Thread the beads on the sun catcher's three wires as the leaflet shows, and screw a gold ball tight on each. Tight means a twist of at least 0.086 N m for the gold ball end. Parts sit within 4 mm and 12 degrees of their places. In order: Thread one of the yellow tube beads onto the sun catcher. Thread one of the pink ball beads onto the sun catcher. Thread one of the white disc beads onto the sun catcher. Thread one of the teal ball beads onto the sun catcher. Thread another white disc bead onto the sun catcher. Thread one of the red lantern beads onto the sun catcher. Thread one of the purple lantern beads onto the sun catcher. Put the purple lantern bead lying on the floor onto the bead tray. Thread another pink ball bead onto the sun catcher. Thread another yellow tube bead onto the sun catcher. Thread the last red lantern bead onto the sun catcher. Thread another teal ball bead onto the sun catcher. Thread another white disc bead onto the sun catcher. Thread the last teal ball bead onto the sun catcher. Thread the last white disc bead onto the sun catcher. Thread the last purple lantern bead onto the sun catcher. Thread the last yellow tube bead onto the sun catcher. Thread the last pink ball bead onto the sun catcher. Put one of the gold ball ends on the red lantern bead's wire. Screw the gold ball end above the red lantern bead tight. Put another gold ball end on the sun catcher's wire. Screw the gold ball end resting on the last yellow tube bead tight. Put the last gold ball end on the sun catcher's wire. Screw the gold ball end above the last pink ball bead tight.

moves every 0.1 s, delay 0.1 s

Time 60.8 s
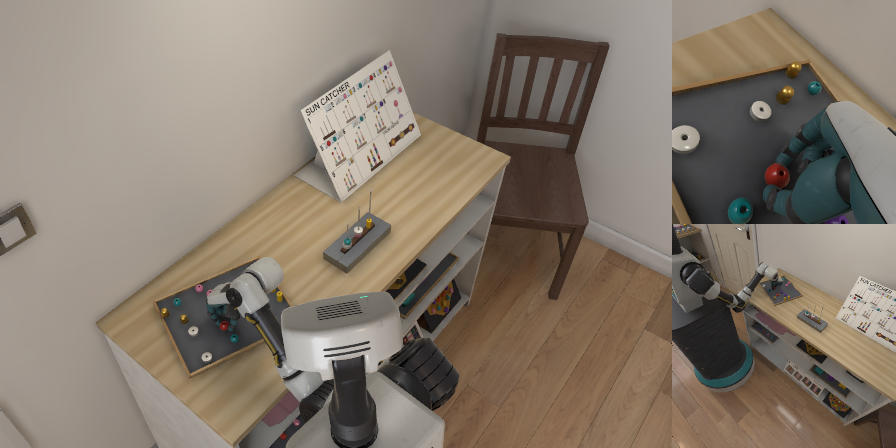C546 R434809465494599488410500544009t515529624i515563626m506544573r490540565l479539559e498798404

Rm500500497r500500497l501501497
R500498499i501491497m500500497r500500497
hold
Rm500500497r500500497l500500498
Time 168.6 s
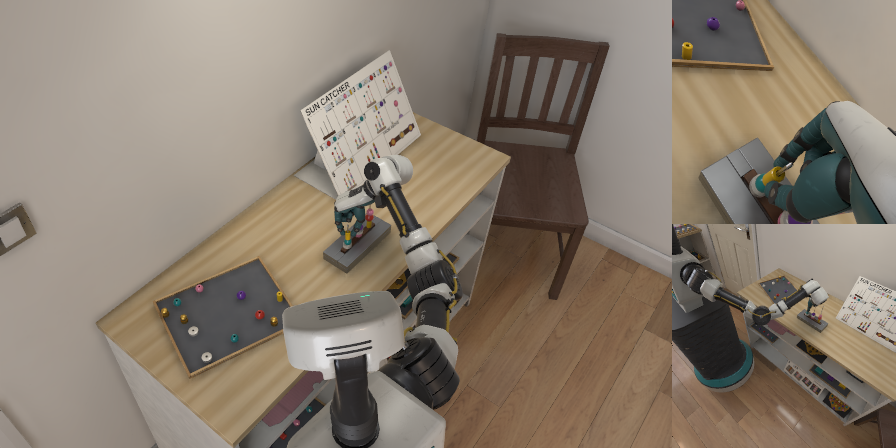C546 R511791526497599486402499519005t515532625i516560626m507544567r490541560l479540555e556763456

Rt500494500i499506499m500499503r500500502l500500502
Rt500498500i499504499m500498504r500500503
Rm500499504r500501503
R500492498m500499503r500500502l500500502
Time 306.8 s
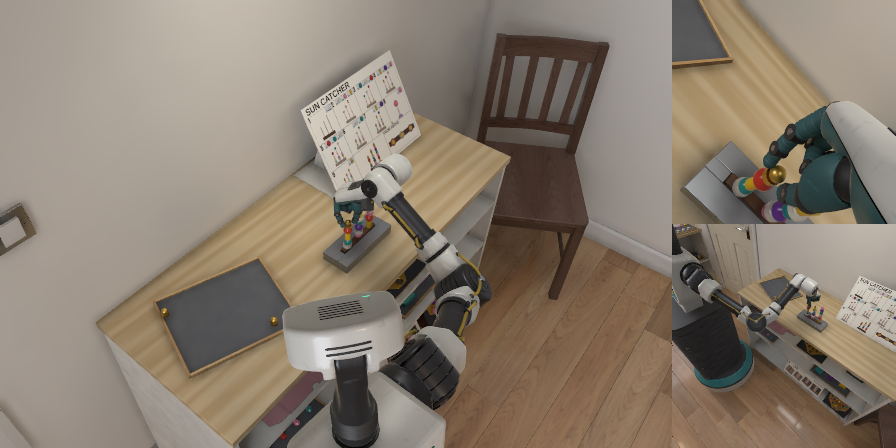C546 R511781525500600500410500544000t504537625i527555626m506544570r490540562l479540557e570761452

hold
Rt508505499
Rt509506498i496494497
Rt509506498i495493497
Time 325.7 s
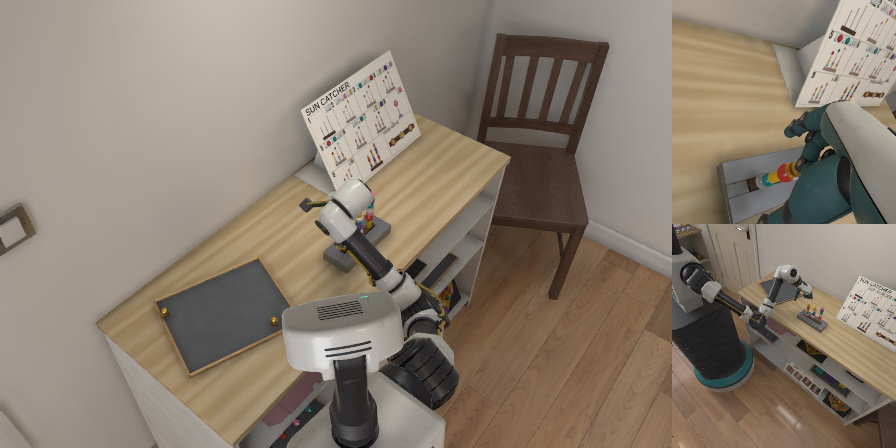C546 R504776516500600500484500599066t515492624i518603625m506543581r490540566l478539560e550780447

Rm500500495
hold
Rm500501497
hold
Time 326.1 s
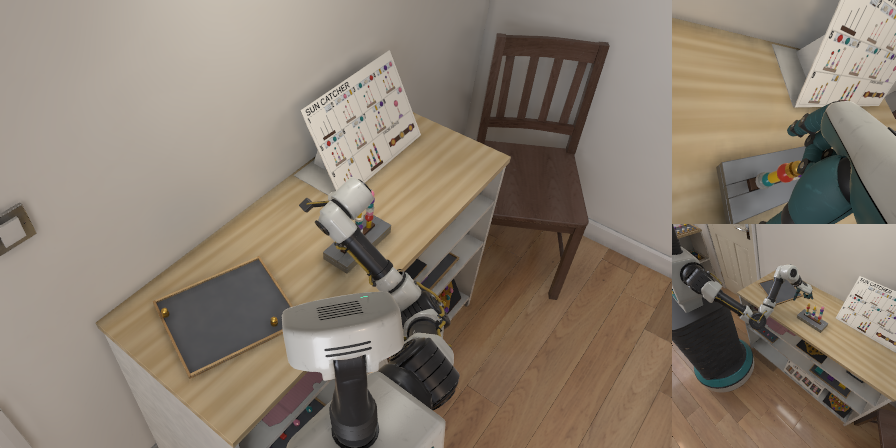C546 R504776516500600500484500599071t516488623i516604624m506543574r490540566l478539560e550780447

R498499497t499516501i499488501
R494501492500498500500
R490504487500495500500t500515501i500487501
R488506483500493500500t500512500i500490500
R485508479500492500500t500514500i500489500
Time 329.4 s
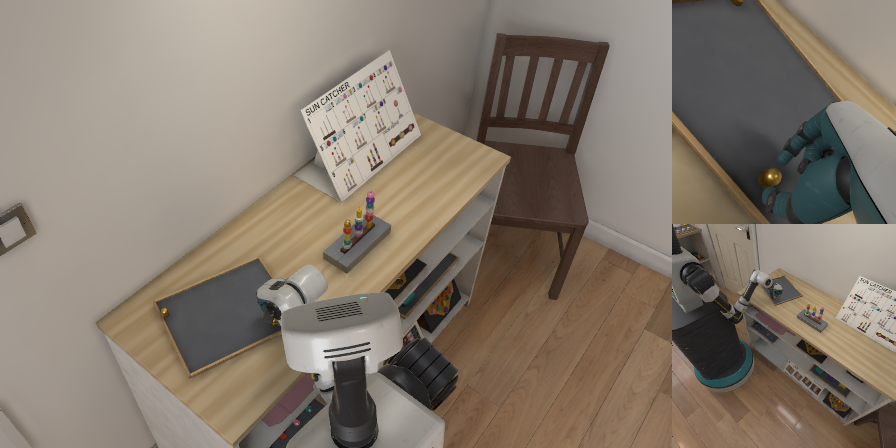C546 R464807468500600500425500566011t515528624i515566625m506543574r490540566l479539559e516807402

Rt500505500i500495500
Rt500504500i501495500
Rt500505500i501495500
Rt500503499i500497499
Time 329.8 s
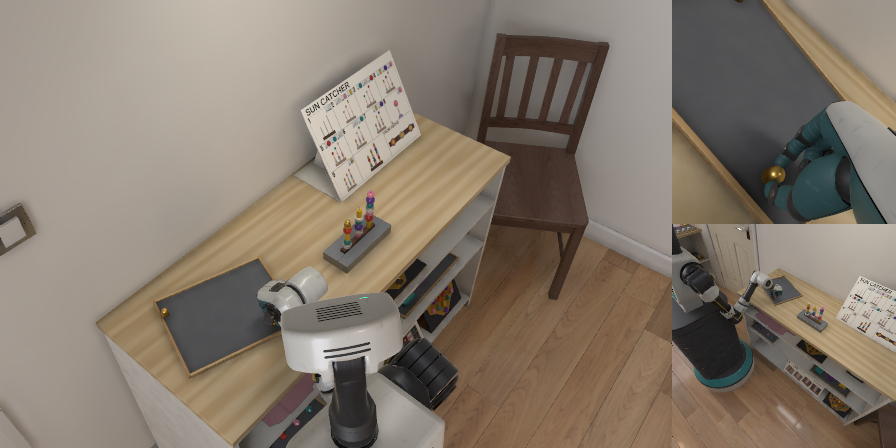C546 R464808469500600500425500566004t515533625i516561626m506543574r490540566l479539559e517807401

Rt501507497i501493497m500500497r500500498l500500498
R502495501t501508497i501491497r500500497l501500497
R505488505t501510497m500500497
R511480513500499500500i501491498m500500497r500500497l501501497
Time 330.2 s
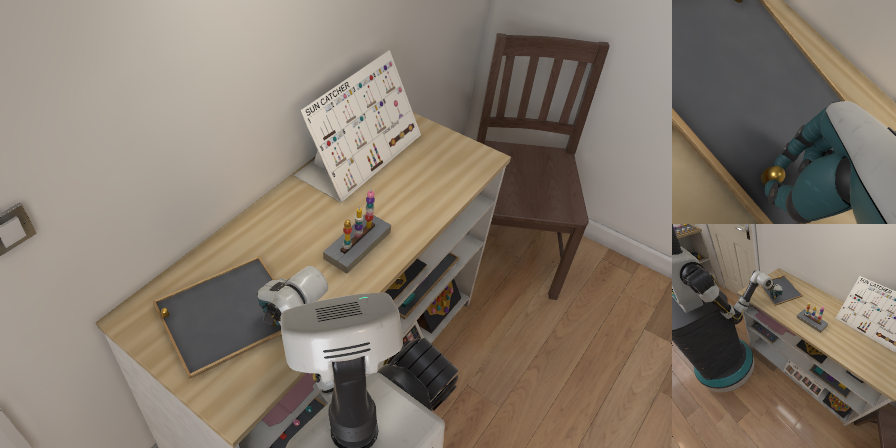C546 R465807469500600500425500566003t515534624i516560625m506544572r490540564l479539557e517807401

R519475523500498500500m500500497r500500497
R526473532500497500500m500500497l500500498
R530471537500497500500m500500497r500500497l500500498
R532472539500497500500
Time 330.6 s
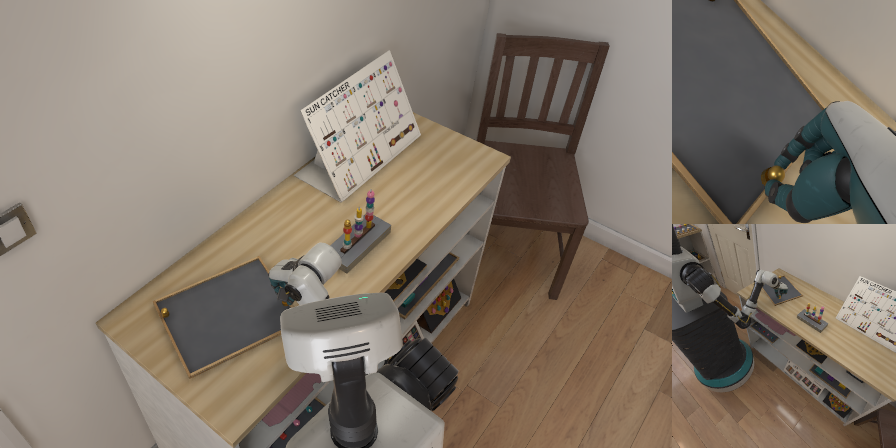C546 R473798479500600500423500564003t515534624i515560626m506544569r490540561l479540555e529803418

R532472540500497500500m500500497r500501497l500501498
R532473540500497500500
R533473540500497501500m500500497l500501498
R533474541500497501500m500500497r499501498
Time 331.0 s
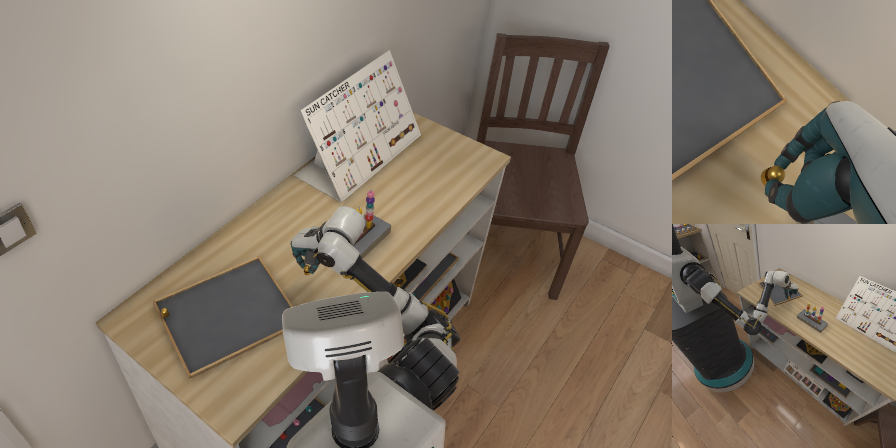C546 R487788496501600500420501560003t515534624i515560626m506544566r490541558l479541552e555787440

R533475541500497500500
R532475541500497500500
R532475541500497500500m500501499r500502499l500501500
R532476541501497501500
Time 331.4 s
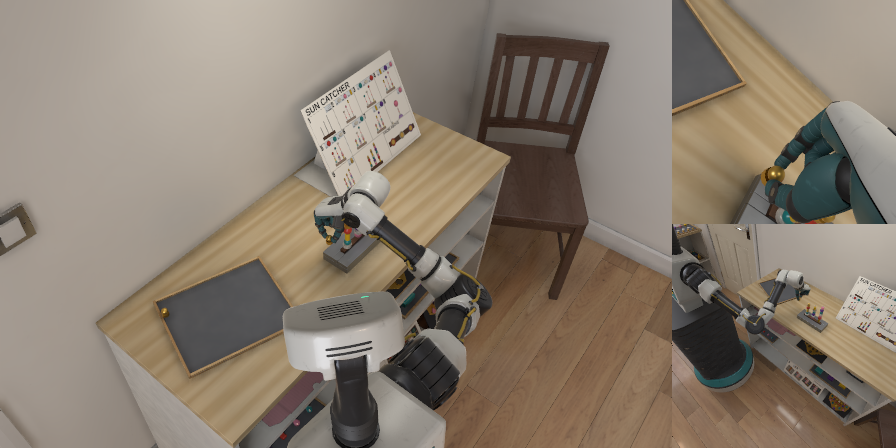C546 R500778512501600499418501557003t515534624i515560626m506544563r490541556l478541551e571767449

R533477541501497500500
R532478539501497500500
R527481533
R520490524500498500500
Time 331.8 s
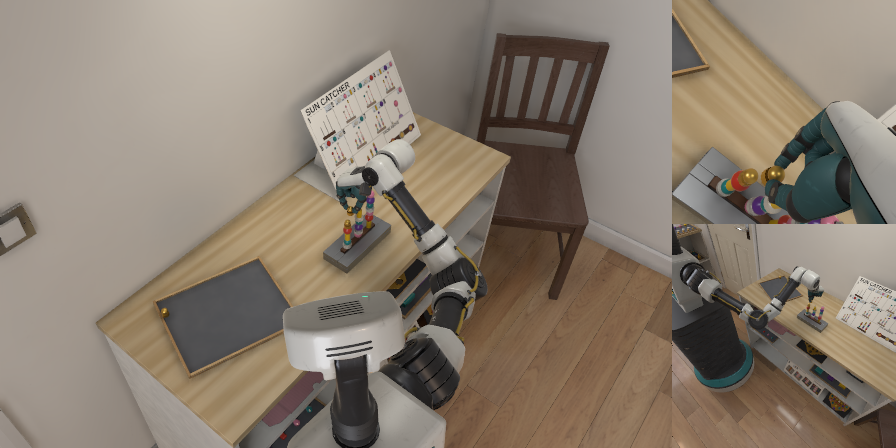C546 R514770529500600500415500553004t515534624i515560626m506545562r490543556l478542551e568759454

R512501513
R505506505
R502504500501500499500
hold
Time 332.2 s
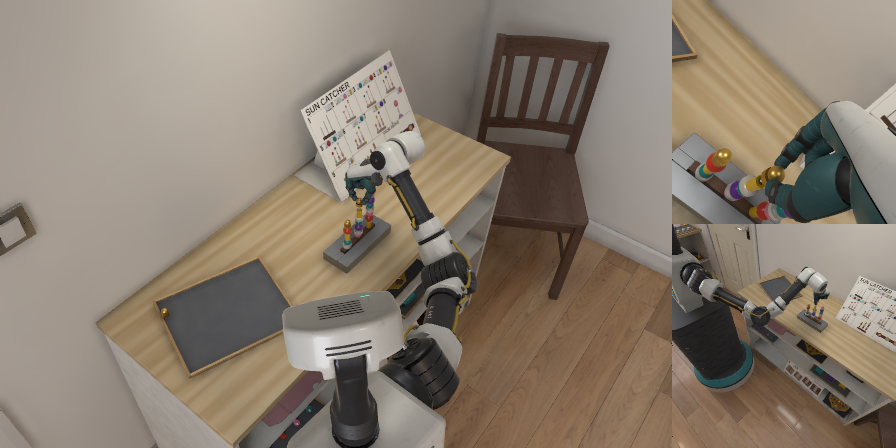C546 R518770535500600499415500552004t515534624i515560626m506545562r490543556l478542551e563757457

R500498498
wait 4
R499498498
hold
hold
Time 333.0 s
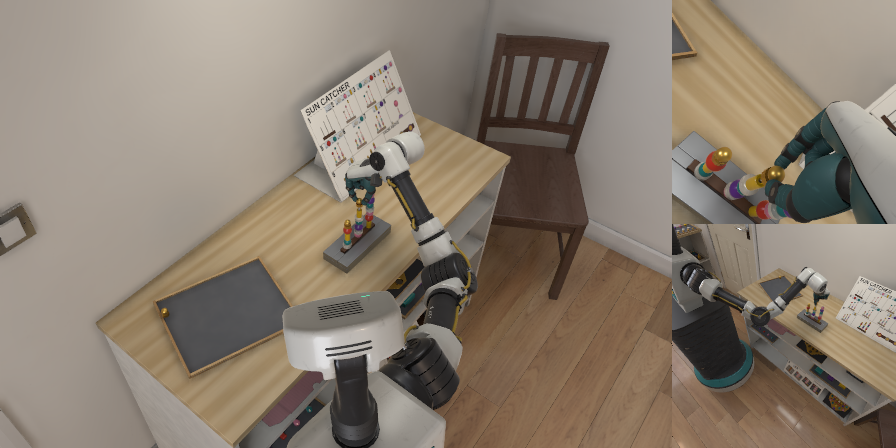C546 R518770535500600500415501552004t515534624i515560626m506545562r490543556l478542551e563757457

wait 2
R501500499
R501501499
R501502499
R500502499
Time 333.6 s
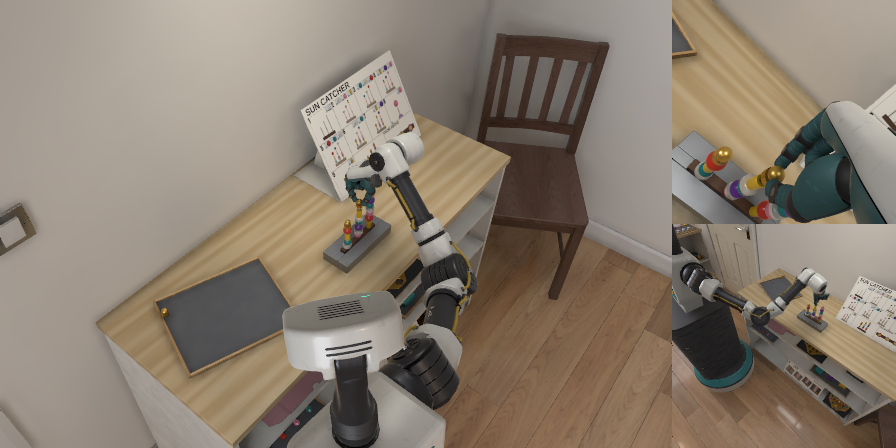C546 R518771535500600500415501552004t515534624i515560626m506545562r490543556l478542551e563757456

R500502498
R500501498
hold
hold
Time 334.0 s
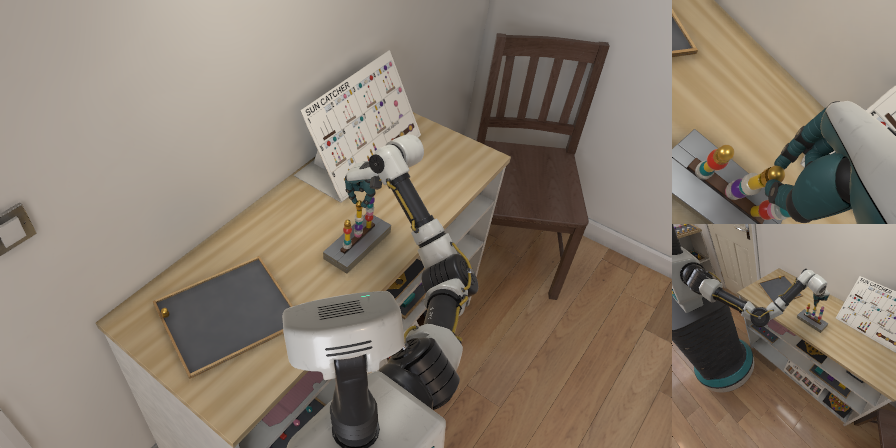C546 R518773535500600500415501552004t515534624i515560626m506545562r490543556l478542551e563758456

hold
R500499498t500504499i501495498
R500500497t500499500i500499500
R500500497t500498500i500502500
R501500497t500496500i499504500
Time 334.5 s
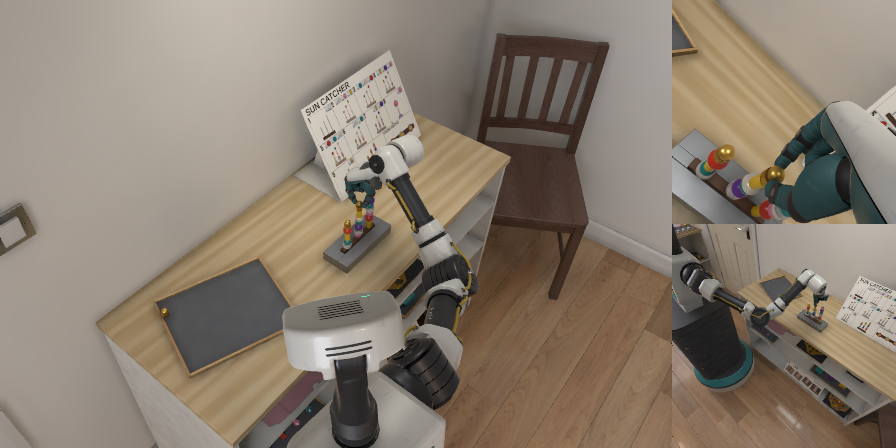C546 R518773535500600500415501552005t515533624i516560626m506545562r490543556l478542551e564758456

Rt500496500i499505500
R500499498t500497500
Rm500500502r500499502l500499501
Rm500499505r500498504l501498503
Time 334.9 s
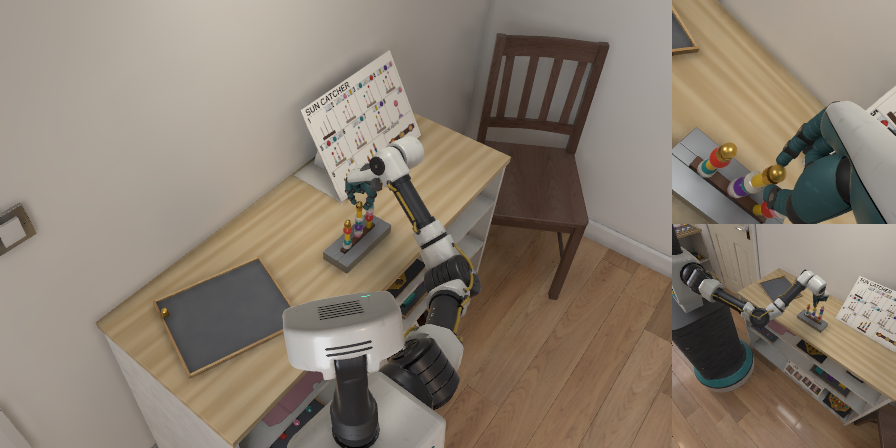C546 R518774534501600500415501552011t515529624i515565626m506545562r490543556l478542551e565758456

Rm500497506r500497505l501498506
Rt500505500i501492499m500499510r500498509l501498507
Rr500499507
hold
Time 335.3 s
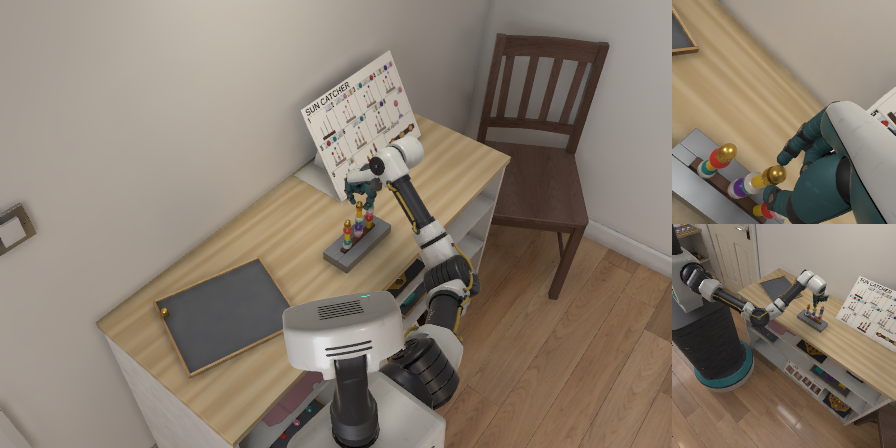C546 R518774534500600500415501552010t515529624i515565626m506542569r490540562l479539557e565758456

Rt500500499i500499500l500500501
Rt501504499i501496499r500500499
Rt501509497i502492497m500500497r500500497l500500498
Ri501492497l501500497
Ri501492498m500500497r500500497
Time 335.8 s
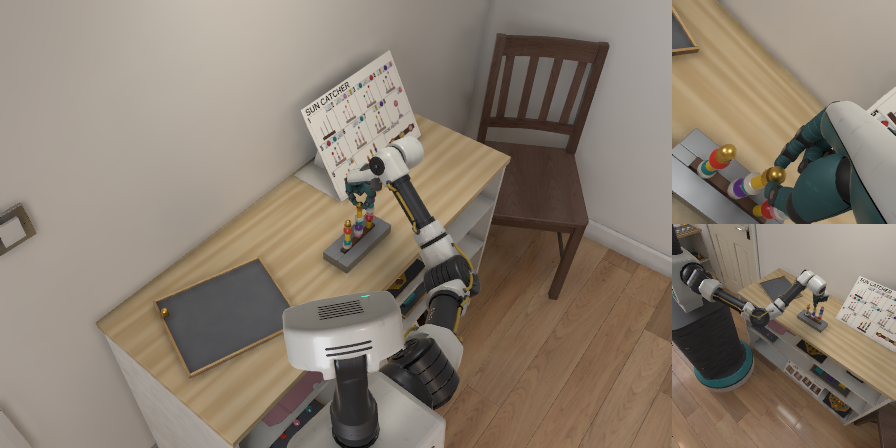C546 R518774535500600500415501552004t515533624i516560625m506544574r490540565l479539559e565758456

Rm500500497r500500497l501501497
Ri501492498m500500497r500500497
Rm500500497r500500497l500500498
Rm500500497r500500497l500500498
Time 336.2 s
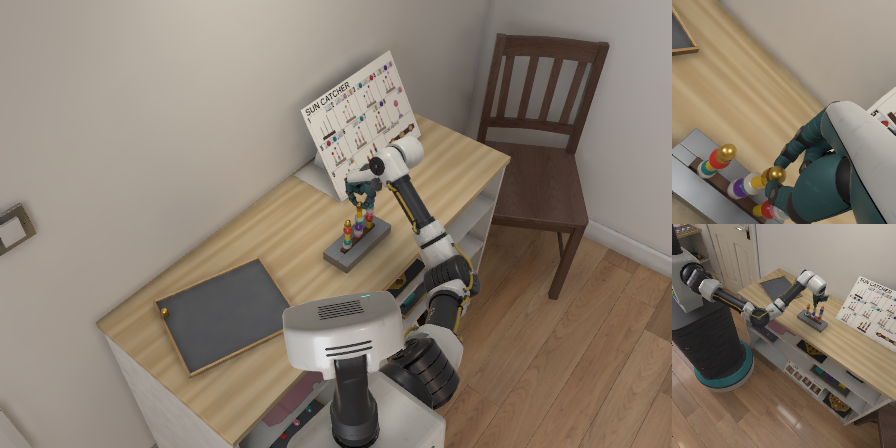C546 R518774534500600500415501552004t515533624i516560625m506544570r490540562l479540556e565758456

hold
Rm500500497r500501498l500501498
hold
Rm500500497r500501498l500501498
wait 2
Rm500501499r499502499l500501499
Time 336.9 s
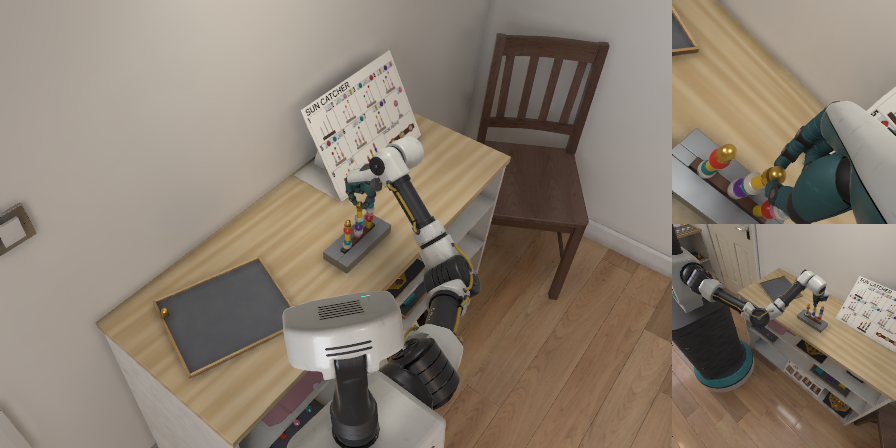C546 R518774534500600500415500552004t515533624i516559625m507544564r490541557l478541551e565758456

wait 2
Rt501504499i501496499m500499502r500499501l500499501
Rt500496500i500504500m500499503r501498503l501499502
Rt498495500i501505500m500499503l501499503
Rt494497500i505503500m500500503r500499503
Rt490501500i510499500
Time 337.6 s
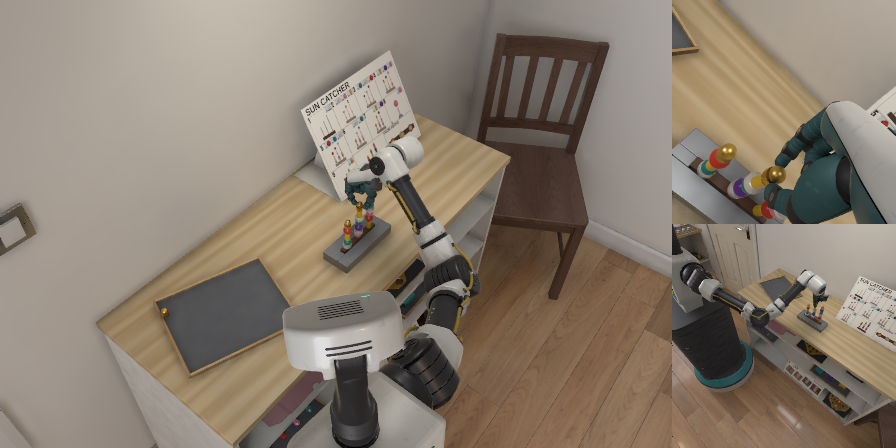C546 R518774534500600500415501552009t514530624i516563625m507544566r491540559l479541553e565758456

Rt488505500i511495500m500500502r500500502l500500501
Rt492507500i507494500l500500501
Rt499508500i501493499m500500501
Rt506510499i497491498m500500501r500500501l500499501
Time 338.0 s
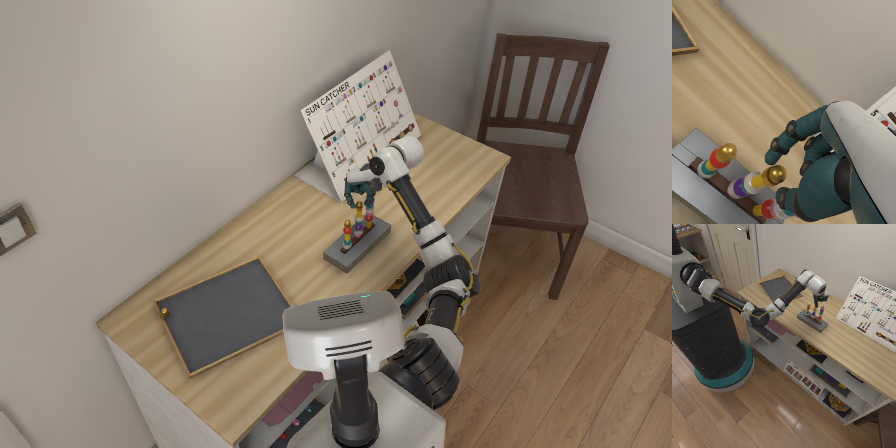C546 R518774534501600500415501552002t502534624i528559626m507544568r491540561l479541554e565758456

Rt509510498i495489497
Rt509505499i496493498m500500501r500500501
Ri496494498
Ri496494498m500500501r500500501l501500501
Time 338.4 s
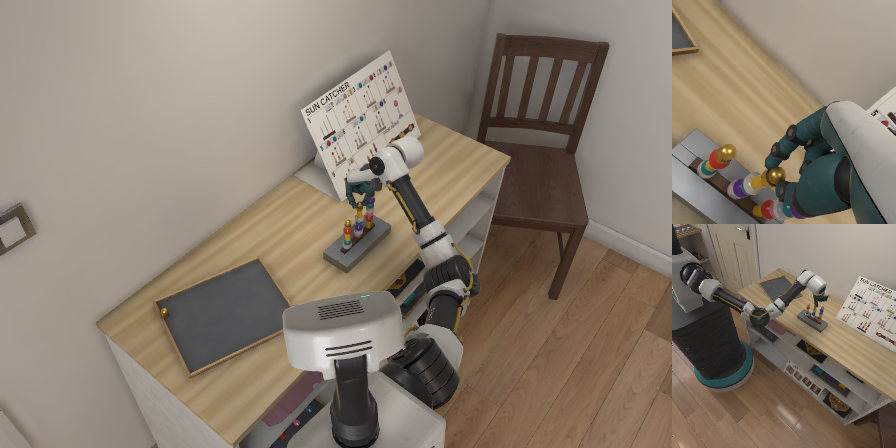C546 R518774534500600500415501552000t506537624i525555625m507544569r491540562l478540555e565758456

Rt509506498i496494497
Rt509507498i495494497
Rt509508497i495493497
Rt509509497
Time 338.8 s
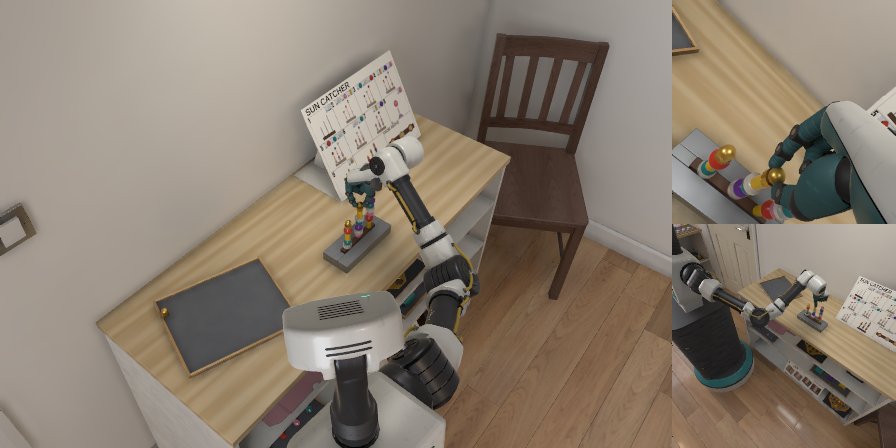C546 R518774534500600500415500552001t509534624i521557626m507544570r491540562l479540556e565758456

Rt508510497i497492497
Rt507510497
Rt503499500i498502500
Rt502496499i499505500
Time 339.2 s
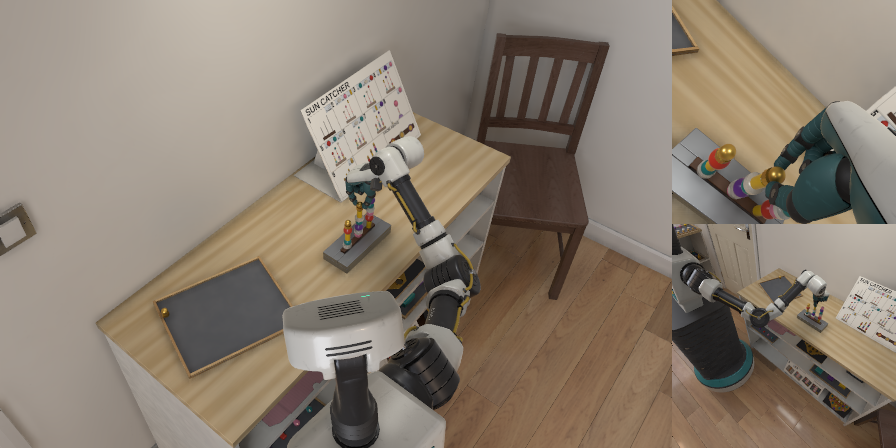C546 R518774535500600500415500552004t515533624i516559626m507544570r491540563l479540556e565758456

hold
Rt497497500i503503500
Rt491500500i508500500
Rt487504500i512496500
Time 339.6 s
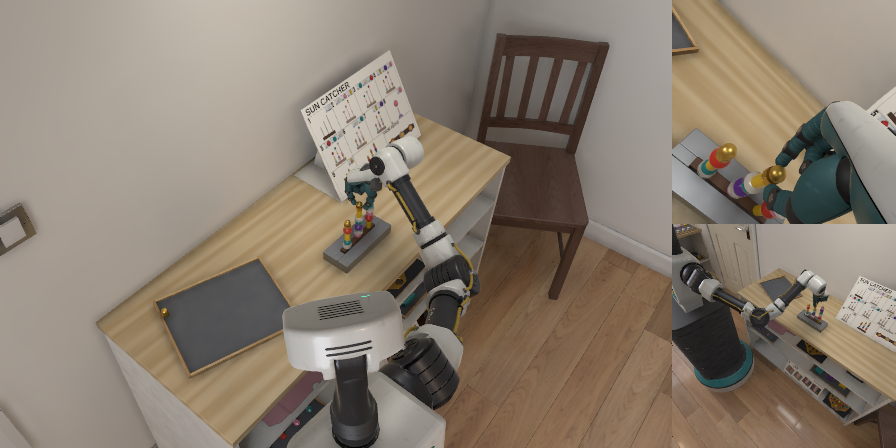C546 R518774534500600500415501552010t514529624i517563626m507544570r491540563l479540556e565758456

Rt489507500i511494500
Rt495508500i504493499
Rt503509499i498492498
Rt508510498i495490497
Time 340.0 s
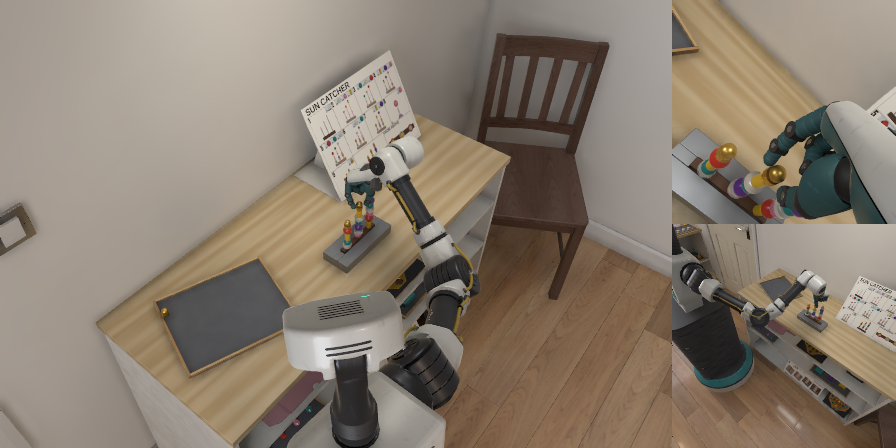C546 R518774534501600500415501552000t502536624i528557625m507544570r491540563l479540556e565758456

Rt509506499i495493498
hold
Rt508504499i496494498
Rt508505499i496494498
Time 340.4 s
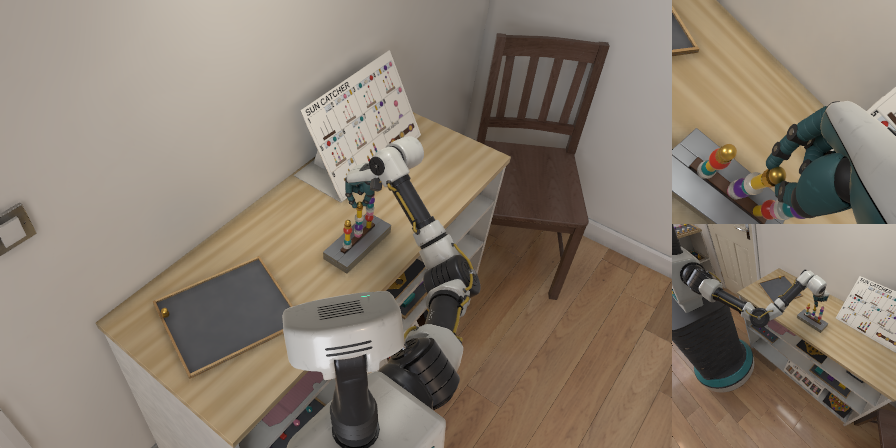C546 R518774534500600500415500552000t506537624i524556625m507544570r491540563l479540556e565758456

Rt509506498i496494497
Rt510507498i496493497
Rt509508497i496493497
Rt509509497
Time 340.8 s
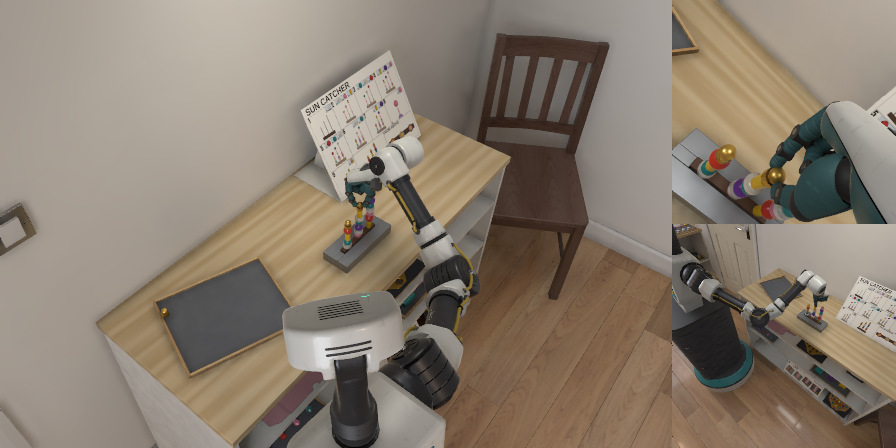C546 R518774534500600500415500552002t510534624i520558626m507544570r491540563l479540556e565758456

Ri498492497
Rt504500500i498501500
Rt503498499i498504500
Rt502496499i499505500
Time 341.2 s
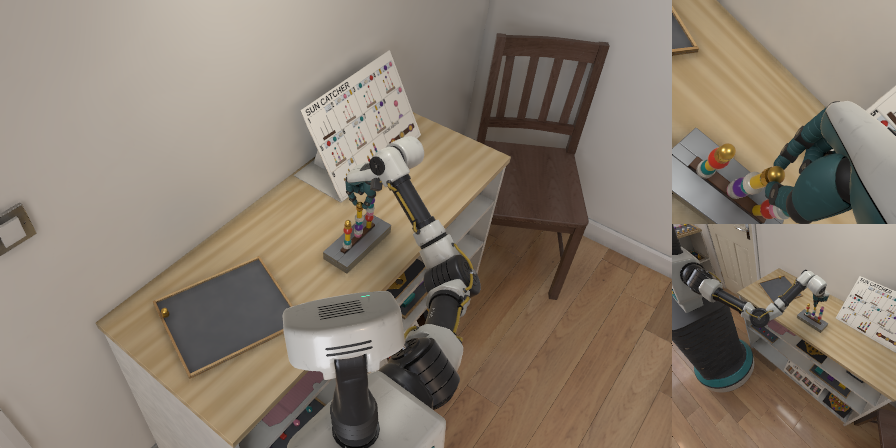C546 R518774535500600500415500552005t514532624i516560626m507544570r491540563l479540556e565758456

Rt500497500i501504500
Rt493498500i506501500
Rt488502500i510497500
Rt487506500i511494500
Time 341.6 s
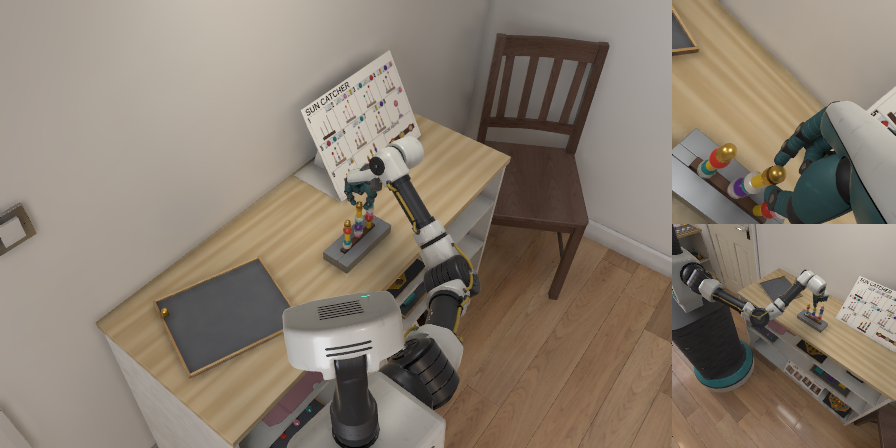C546 R518774534501600500415501552010t512529624i519563626m507544570r491540563l479540556e565758456

Rt492507500i507494500
Rt500509500i501493499
Rt507510499i496490498
Rt509510499i495490497
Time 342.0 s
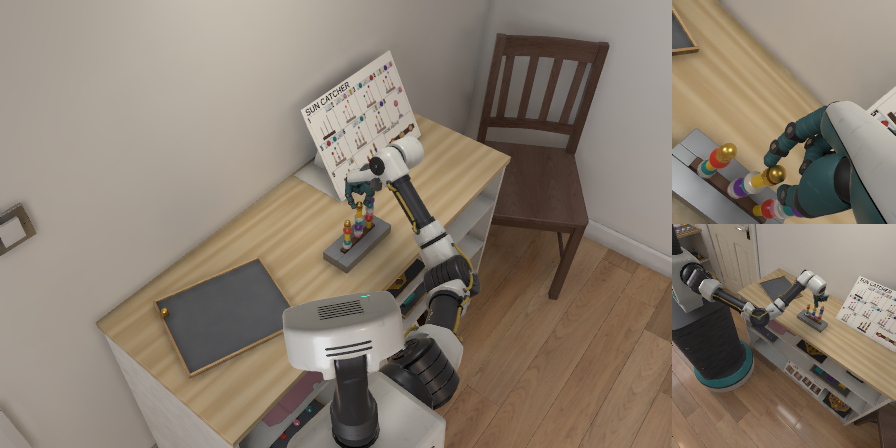C546 R518774534500600500415501552000t503537624i527556625m507544570r491540563l479540556e565758456

Rt508505499i496493498
Ri496494498
Rt509505498i496494497
Rt509505498i496494497
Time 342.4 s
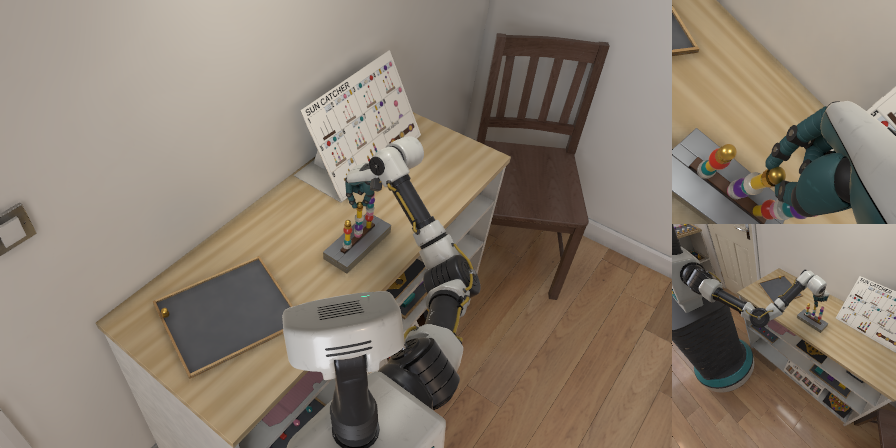C546 R518774534500600500415501552000t506538624i525555626m507544570r491540563l479540556e565758456

Rt510506498i496494497
Ri496493497
Rt510509497i496492497
Ri497492497
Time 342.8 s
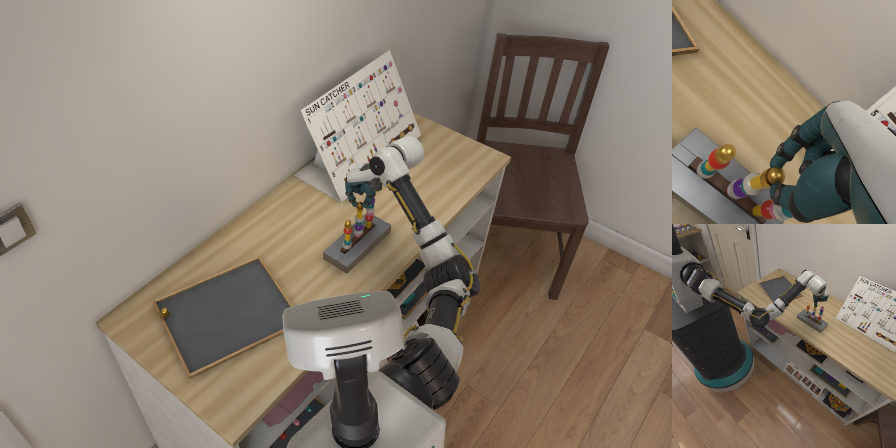C546 R518774535500600500415501552002t510534624i520558626m507544570r491540563l479540556e565758456

hold
Rt503499500i498503500
Rt503496500i499506500
Rt501496500
